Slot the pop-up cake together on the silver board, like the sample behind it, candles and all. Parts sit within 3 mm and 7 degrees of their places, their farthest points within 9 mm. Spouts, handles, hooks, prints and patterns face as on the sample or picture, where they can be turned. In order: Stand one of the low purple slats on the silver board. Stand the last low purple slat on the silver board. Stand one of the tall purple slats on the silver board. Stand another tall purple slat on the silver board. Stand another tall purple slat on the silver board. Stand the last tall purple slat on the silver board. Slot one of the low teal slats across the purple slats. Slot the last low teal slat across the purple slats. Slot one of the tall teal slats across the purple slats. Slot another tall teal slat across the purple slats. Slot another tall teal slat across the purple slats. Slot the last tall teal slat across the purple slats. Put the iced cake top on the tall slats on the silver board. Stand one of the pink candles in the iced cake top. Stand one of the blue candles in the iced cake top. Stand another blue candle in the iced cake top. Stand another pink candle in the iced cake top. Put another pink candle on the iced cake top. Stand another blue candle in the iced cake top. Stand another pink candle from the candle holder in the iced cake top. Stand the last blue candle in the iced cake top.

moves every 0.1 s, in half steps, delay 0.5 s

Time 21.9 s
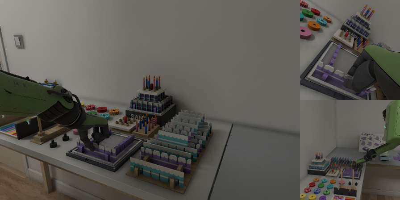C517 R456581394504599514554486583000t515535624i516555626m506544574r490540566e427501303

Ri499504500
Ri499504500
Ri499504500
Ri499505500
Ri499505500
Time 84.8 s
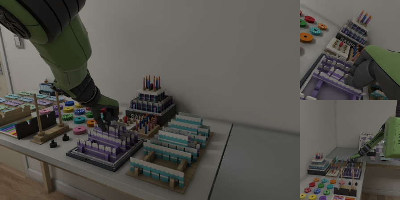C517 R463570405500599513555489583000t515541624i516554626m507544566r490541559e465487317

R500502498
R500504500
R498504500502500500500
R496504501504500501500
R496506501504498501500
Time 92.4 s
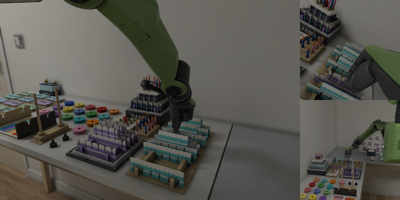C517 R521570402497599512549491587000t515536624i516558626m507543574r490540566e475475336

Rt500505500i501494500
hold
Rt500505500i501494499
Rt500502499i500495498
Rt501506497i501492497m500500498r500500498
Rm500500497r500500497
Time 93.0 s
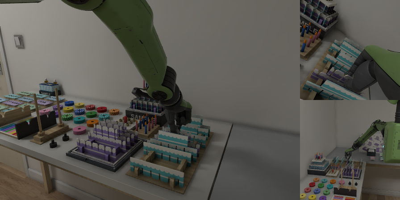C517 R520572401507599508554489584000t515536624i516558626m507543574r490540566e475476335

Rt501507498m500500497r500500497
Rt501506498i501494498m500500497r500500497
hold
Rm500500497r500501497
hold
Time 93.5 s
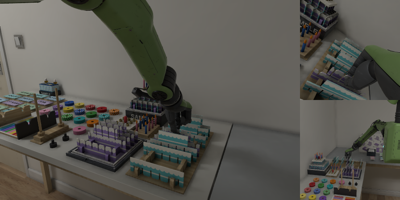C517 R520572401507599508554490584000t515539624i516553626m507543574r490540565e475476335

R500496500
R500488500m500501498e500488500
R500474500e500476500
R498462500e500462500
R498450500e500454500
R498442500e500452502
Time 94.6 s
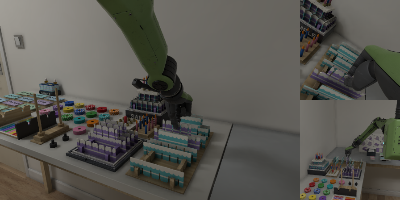C517 R520565402507599508554489584000t515539624i516552626m507544566r490541559e475468335

R495446495e500454500
R497446496e500454500
R497446496e500454500
R495446495e500454500
R495448495e500454500
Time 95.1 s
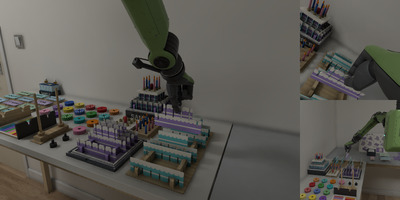C517 R521552402506599509553489584000t515539624i516552626m507544566r490541559e475455335

R495456495e500456498
R497468496e500466498
hold
hold
R500500502
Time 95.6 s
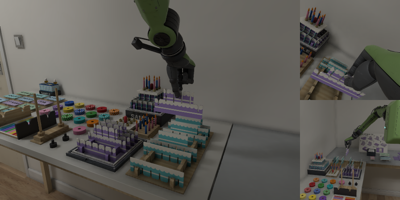C517 R521539402506599509553489584000t515539624i516552626m507544566r490541559e475443335

hold
hold
R476516495
R453534488
R429548485
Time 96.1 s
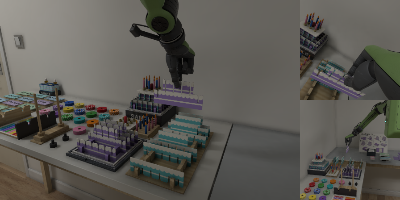C517 R520533401507599508554489584000t515539624i516552626m507544566r490541559e475436335

R417550485502500502500
R405546488
R400540491
R396532497502500502500
R395524501
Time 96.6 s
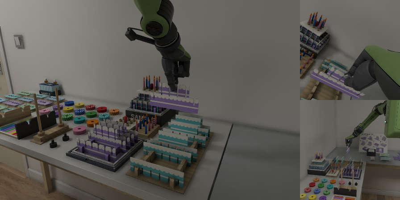C517 R516536400507599508554490584000t515539624i516552626m507544566r490541559e474439332

R393514504502500502500
R394506507502500502500
R404498508
R418492508502498502500
R437490506
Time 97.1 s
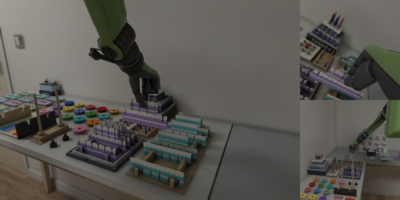C517 R492548397505599509554489583000t515539624i516552626m507544566r490541559e467452319

R453490504502500502500
R473494503
hold
hold
hold
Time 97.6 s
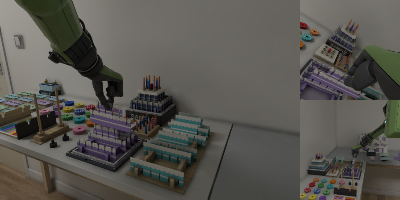C517 R466549399504599511554489583000t515539624i516552626m507544566r490541559e457467309

R500504500e504502501
R500514500e502514500
R500530500e498532500
R500546500500500500500e489552495
R500552502e489558495
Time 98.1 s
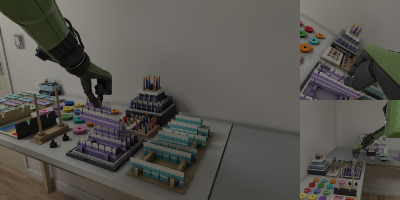C517 R460548400503599511554489583000t515539624i516552626m507544566r490541559e453470307

R500550502e492556497
R500546502e500548500
R500546502e502544500
R500546502e500546500
R500542500e506538503
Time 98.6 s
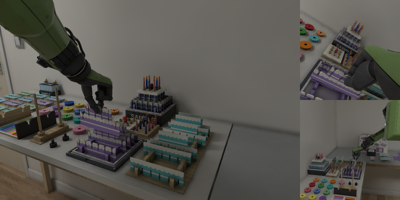C517 R460554399503599511554489583000t515539624i516552626m507544566r490541559e452476307

R500528500e517520506
Re513506506
hold
R498500500
hold
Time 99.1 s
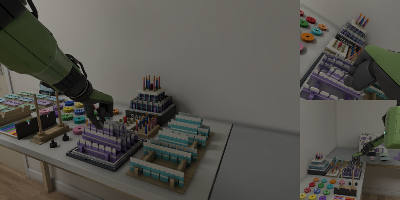C517 R460567400503599512554488583000t515539624i516552626m507544566r490541559e452490306

hold
hold
hold
R502500498
R502502498
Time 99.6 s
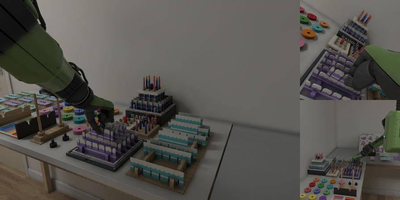C517 R460570400503599511554489583000t515539624i516552626m507544566r490541559e454492307

R502502498
R500504498
R500504500
R498504502
R496504501
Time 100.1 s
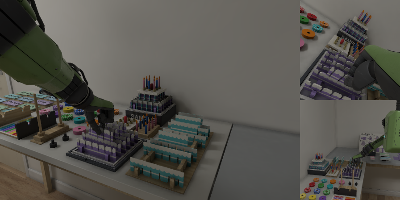C517 R460570399503599511554489583000t515539624i516552626m507544566r490541559e454492307

R494506503500500498500
hold
hold
hold
R500502500t500505499i500496499
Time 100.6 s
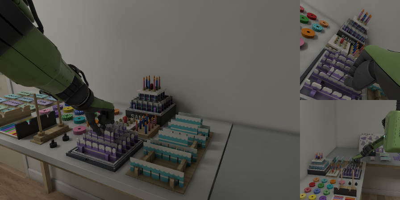C517 R460571399503599511554489583000t515539624i516552626m507544566r490541559e453493307

Rt500502500i500499500
Rt500499500i500501500
Rt500497500i500502500
Rt500497500
Ri500502500
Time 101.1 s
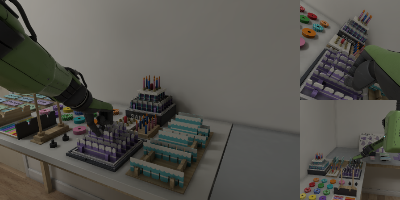C517 R459572400504599512554488583000t515539624i516553626m507544566r490541559e450496306

Rt501500500i499503500m500500503r500499502
Rm500499505r500499504
Rt501500500m500499505r500499505
Rt500499500m500499504r500500504
Rm500500502
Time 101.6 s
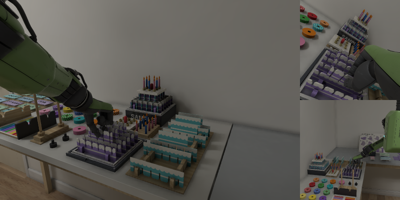C517 R459572400504599512554488583000t515536624i516555626m507544566r490541559e450496306

Rm499500502
Rr500500501
R500498500
R500490500e506486501
R500474500e504472501
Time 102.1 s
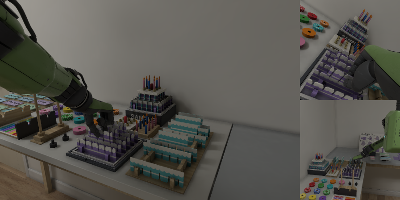C517 R459572400504599512554488583000t516536624i516558626m507543573r490540565e450496306

R500460500e502458500
R498456500e500456500
R498464500e496464498
R500480500e496480498
Re496494501
hold
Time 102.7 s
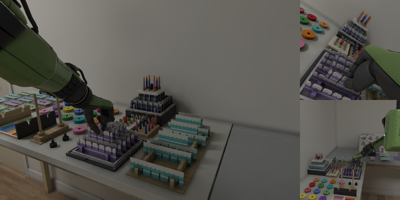C517 R460568400504599512554488583000t515536624i516558626m506543574r490540566e451494306

hold
hold
R506480499496500501500
R517470494494500503500
R542496487493500505500e560422536
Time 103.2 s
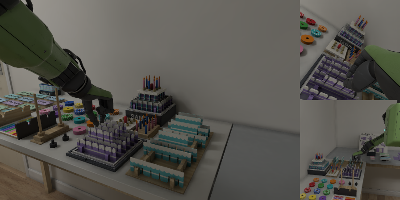C517 R459562399504599512554488583000t515536624i516558626m506543574r490540566e451486306

R566534474495500505500
R578550462497498506500
R579548452499496506500
R578542445499496506500
R578534443499498506500
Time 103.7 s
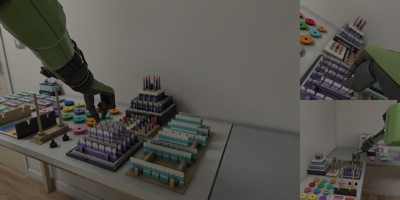C517 R462559399502600509554491584000t515536624i516558626m506543574r490540566e457478309

R576526439499498506500
R573520435498496504500
R567512434498498504500
R558504439499498504500
R547498450499498504500
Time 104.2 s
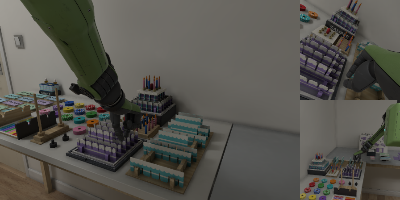C517 R482570387497600507553496585000t515536624i516558626m506543574r490540566e462471313

R533496460
R519498478498500502500
hold
R500500500500500500500
hold
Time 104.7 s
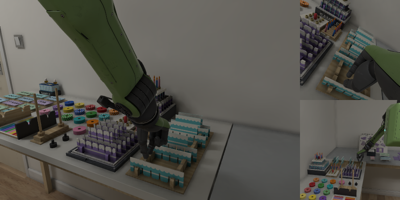C517 R499574371492599506551499586000t515536624i516558626m506543574r490540566e463469313

hold
hold
R500502500
R500504500
R500504500
hold
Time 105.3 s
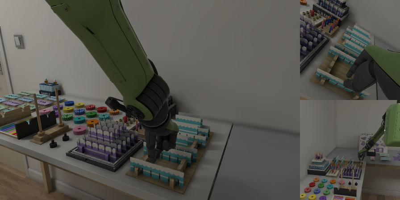C517 R503574367490599505550500586000t515536624i516558626m506543574r490540566e464468314

hold
R498516500503504492500
R496530499506508485500
R496536498506508483500
R498528500506504487500
R498516500
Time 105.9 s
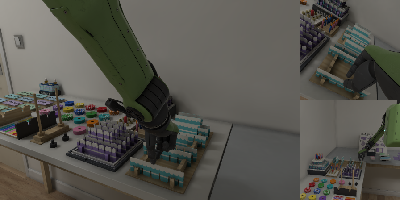C517 R503574367491599506550500586000t515536624i516558626m506543574r490540566e464469314

hold
hold
Rt500504500i501494499
Ri501493499
Rt500505500
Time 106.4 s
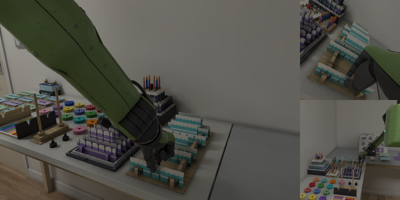C517 R502581367502599510554490584000t515536624i516558626m506543574r490540566e457480309

Rt499501500i500499500
Rt500505498i501496498m500500499r500500499
Ri501494498m501500497r500500497
Rt501506498i501494498
Rm500500497r500500497
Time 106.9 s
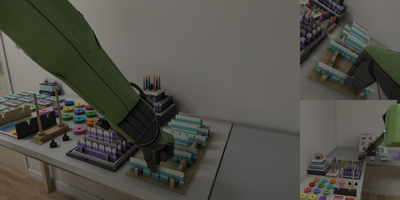C517 R502581367502599510554490584000t515538625i516553626m506543574r490540566e456481308

Rm500500497r500500497
Rm500500497
hold
Rm500501498r500501498
R500490500e498492500
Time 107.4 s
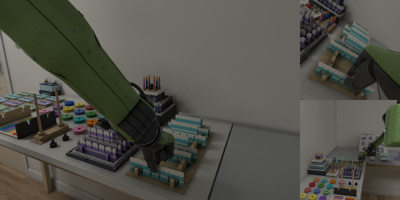C517 R502581367502599510554490584000t515539624i517553625m507543571r490540563e456481308

R500474500e498476500
R500462500e498464500
R498462500e498464500
R498476500e496478499
Re496492499
hold
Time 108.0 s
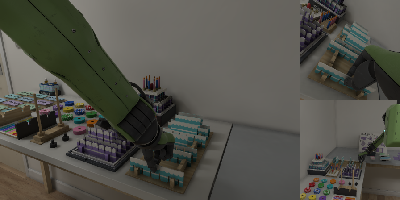C517 R503581367502599510554490584000t515539624i517553625m506544567r490541559e456480308

hold
hold
hold
R499480524502490498500
R500460546502478496500
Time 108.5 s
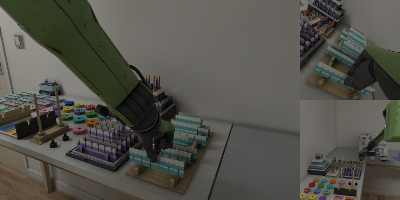C517 R502574367502599510554490584000t515539624i517553625m506544567r490541559e456473308

R500446566503468494500
R493444572503464492500
R486442575503464492500
R481442572503462494500
R475444567502462496500
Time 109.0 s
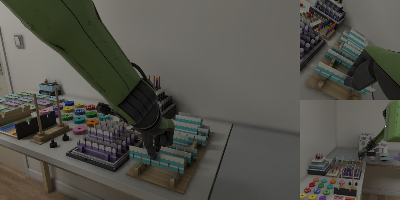C517 R502571370502599511550489586000t515539624i517553625m506544567r490541559e457473309

R472448565502462496500
R466452562501462496500
R460452559501462496500
R455454555500462498500
R451456550500462498500
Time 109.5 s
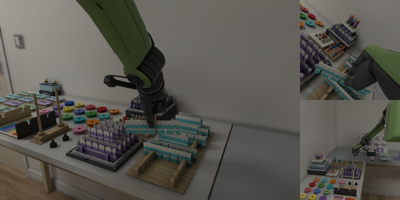C517 R500557388504599514519485597000t515539624i517553625m506544567r490541559e466461317

R448460546498462498500
R446462542498462500500
R443464537498462500500
R439464533498462500500
R436468528496462501500
